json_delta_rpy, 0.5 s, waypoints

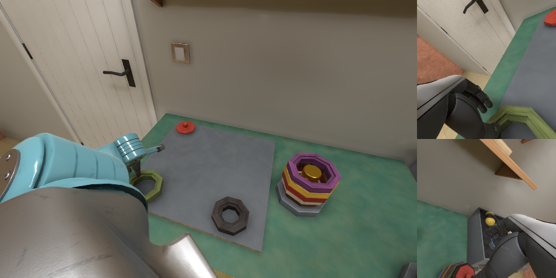R 540 -89 520, 0 0 -100, 100 0 0, 96, tips 15 -12 123, 21 106 124, 4 106 125. L 155 587 69, 0 0 -100, 13 -99 0, 30, tips 15 -24 124, 21 -69 125, 5 -69 125. Base. Camera 103 67 618, 45 60 -66, 80 -60 0

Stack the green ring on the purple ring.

{"left": {"position": {"x": 0.3, "y": -0.1, "z": -14.5}, "grip": 0.39, "thumb": {"thumb_x": 0.0, "thumb_y": 4.0, "thumb_z": 0.0}, "index": {"index_x": 0.0, "index_y": -4.0, "index_z": 0.0}, "middle": {"middle_x": 0.0, "middle_y": -4.0, "middle_z": 0.0}}, "base": {"forward": 0.0, "left": -0.1, "turn_left": 0.0}}
